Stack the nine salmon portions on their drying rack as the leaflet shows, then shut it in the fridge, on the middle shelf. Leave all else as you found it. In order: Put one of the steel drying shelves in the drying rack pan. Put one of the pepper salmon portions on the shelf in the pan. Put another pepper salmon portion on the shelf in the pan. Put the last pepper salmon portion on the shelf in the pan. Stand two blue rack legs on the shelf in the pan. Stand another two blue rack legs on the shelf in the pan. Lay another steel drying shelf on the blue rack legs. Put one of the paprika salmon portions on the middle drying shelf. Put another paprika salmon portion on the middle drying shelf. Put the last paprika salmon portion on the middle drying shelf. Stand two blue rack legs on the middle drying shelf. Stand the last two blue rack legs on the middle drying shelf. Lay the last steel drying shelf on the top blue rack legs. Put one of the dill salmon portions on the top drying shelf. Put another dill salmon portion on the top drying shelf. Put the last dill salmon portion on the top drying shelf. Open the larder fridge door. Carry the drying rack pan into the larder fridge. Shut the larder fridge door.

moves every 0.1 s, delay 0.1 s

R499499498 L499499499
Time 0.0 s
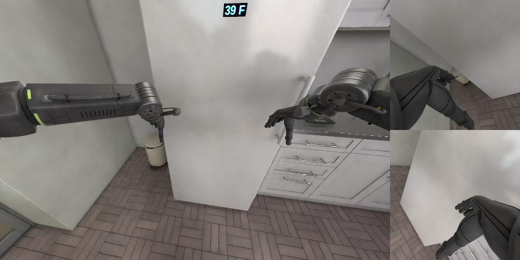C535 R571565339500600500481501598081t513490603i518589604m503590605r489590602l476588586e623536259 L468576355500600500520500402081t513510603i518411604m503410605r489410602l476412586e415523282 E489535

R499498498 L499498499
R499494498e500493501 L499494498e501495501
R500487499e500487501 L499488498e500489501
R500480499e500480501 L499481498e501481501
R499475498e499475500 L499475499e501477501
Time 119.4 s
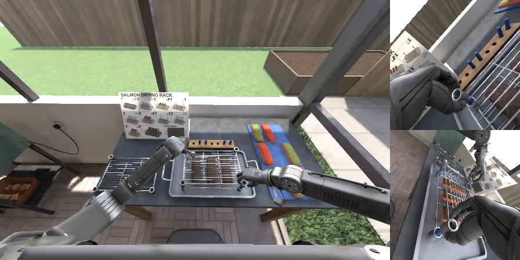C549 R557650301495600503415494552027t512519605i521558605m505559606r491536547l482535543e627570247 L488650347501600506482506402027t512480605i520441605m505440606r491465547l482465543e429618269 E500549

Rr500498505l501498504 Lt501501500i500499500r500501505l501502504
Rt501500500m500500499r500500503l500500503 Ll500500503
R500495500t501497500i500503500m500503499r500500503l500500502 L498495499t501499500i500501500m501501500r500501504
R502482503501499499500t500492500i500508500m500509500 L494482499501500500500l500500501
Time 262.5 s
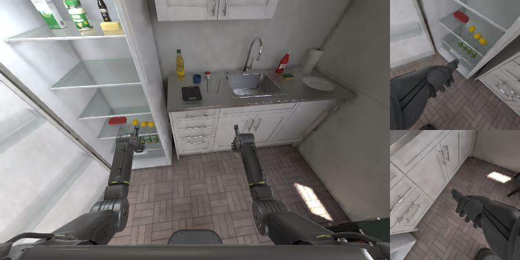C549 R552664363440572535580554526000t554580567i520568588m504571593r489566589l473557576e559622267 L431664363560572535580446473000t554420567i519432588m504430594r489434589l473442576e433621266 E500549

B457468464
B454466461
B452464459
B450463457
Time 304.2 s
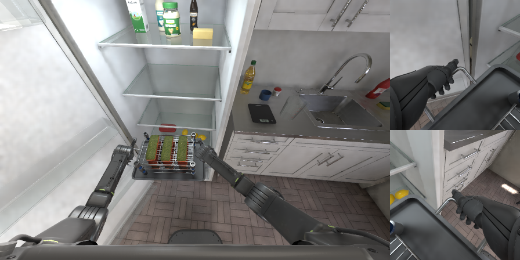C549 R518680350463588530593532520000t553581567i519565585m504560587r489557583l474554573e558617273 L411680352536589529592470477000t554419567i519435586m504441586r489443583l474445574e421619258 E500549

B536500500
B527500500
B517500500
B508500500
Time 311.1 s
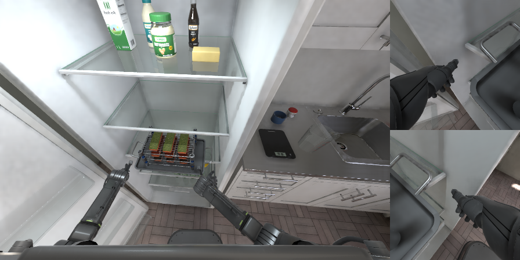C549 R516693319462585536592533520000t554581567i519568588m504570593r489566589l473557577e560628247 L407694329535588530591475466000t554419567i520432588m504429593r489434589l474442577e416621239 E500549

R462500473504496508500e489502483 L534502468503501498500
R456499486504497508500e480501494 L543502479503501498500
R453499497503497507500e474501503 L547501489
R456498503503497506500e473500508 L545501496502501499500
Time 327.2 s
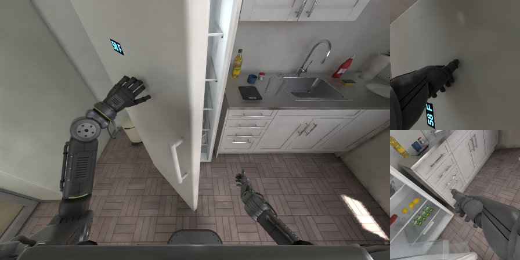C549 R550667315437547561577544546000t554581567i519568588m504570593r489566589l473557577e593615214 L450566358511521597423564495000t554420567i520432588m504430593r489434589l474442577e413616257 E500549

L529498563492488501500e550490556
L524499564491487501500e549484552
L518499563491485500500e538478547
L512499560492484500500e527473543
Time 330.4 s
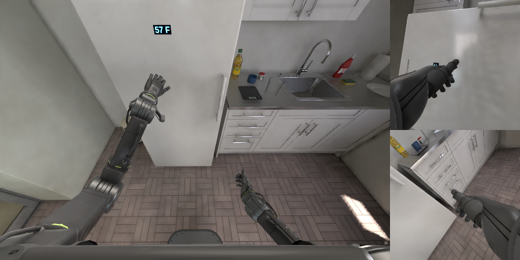C549 R550667314436547561577545546000t554581567i519568588m504570593r489566589l473557577e593615213 L456580381458549576448555435000t554420567i520432588m504429593r489434589l474442577e428611279 E500549

L498499497
hold
L498499498
hold
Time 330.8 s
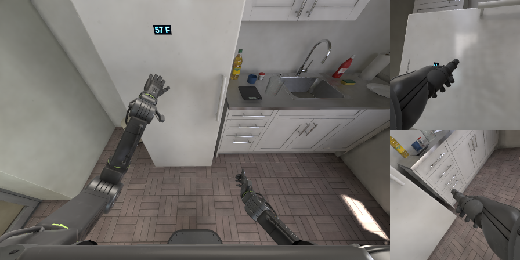C549 R550667314436547561577545546000t554581567i519568588m504570593r489566589l473557577e593615214 L455580380458549576448555435000t554420567i520432588m504429593r489434589l474442577e428611279 E500549

hold
hold
hold
hold
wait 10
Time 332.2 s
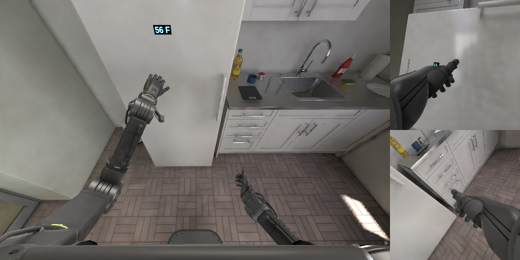C549 R550667314436547561577545546000t554581567i519568588m504570593r489566589l473557577e593615214 L455580380458549576448555435000t554420567i520432588m504429593r489434589l474442577e427611279 E500549

done
